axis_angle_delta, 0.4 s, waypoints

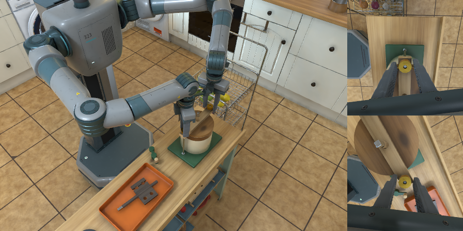R 628 -11 206, 0 0 -100, 79 -61 0, 39. L 632 176 205, 1 0 -100, 99 14 1, 39. Base. Camera 1048 -582 1090, -43 51 -75, 77 64 0

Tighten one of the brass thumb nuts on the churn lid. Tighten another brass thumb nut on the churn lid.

right position: -0.1 0.0 0.0; rotation: -0.09 -0.29 0.95 0.7; gripper: 0.0
left position: 0.0 0.1 0.0; rotation: -0.12 0.01 0.99 0.8; gripper: 0.0
base: 0.0 0.0 0.0
